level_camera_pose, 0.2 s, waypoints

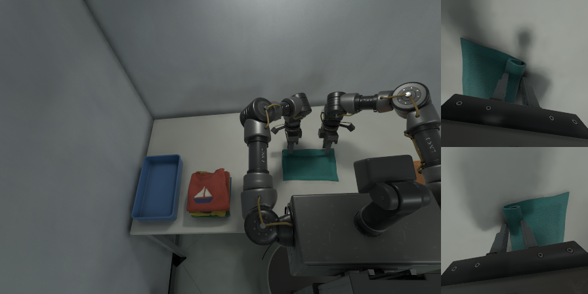R 368 1039 638, 0 96 -27, -3 -27 -96, 27. L 200 1040 651, -2 96 -27, 3 27 96, 27. Base. Camera 1074, -12 83 55, 99 14 0
R592760409500596473497473404027 L550760413498596473503527596027 B500500500

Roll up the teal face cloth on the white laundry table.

R592762410500598480496480402027 L550762413499598479503521598027
